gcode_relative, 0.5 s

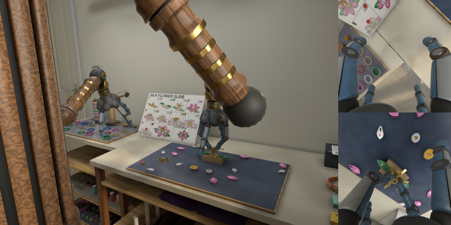R 648 -203 82, 0 0 -100, 2 100 0, 17, tips 0 -18 179, 135 0 167, 0 19 179, -126 0 172. L 582 354 144, 34 0 -94, 0 -100 0, 195, tips 0 110 179, 110 0 179, 0 -110 179, -110 0 179. Base. Camera -298 -603 470, 81 55 -21, 55 -83 -4

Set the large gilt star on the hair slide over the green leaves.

T1 G91 G1 X-0.9 Y0.7 Z-11.9 A0.0 B0.0 C0.0 S2.2
